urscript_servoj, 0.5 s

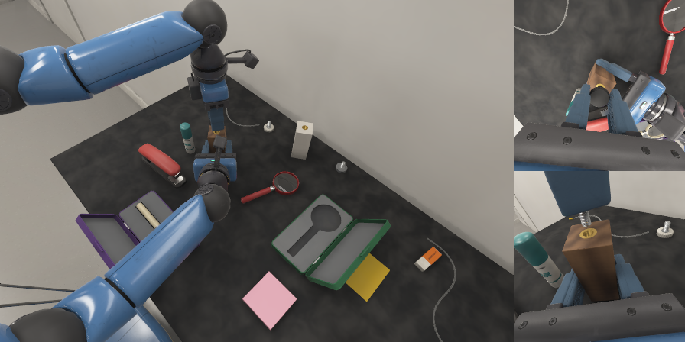R joints -5 12 71 67 -38 104, 654 -38 38, 70 63 -34, 67 -74 0, 44. L joints -24 52 47 0 -99 170, 653 -42 139, 0 0 -100, -56 -83 0, 28. Torso joints 727. Base. Camera 333 -415 619, 46 35 -82, 64 -77 3
servoj([-0.0879, 0.2051, 1.2322, 1.1714, -0.6619, 1.8135]) # right
rq_move(135) # right
servoj([-0.4245, 0.9128, 0.8187, -0.0042, -1.7336, 2.9692]) # left
rq_move(178) # left
set_torso([0.727])
set_base([0.000, 0.000, 0.0000])

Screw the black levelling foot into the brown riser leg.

servoj([-0.0880, 0.2075, 1.2279, 1.1716, -0.6610, 1.8124]) # right
rq_move(160) # right
servoj([-0.4244, 0.9032, 0.8014, -0.0026, -1.7061, 2.7682]) # left
rq_move(255) # left
set_base([0.000, 0.000, -0.0002])
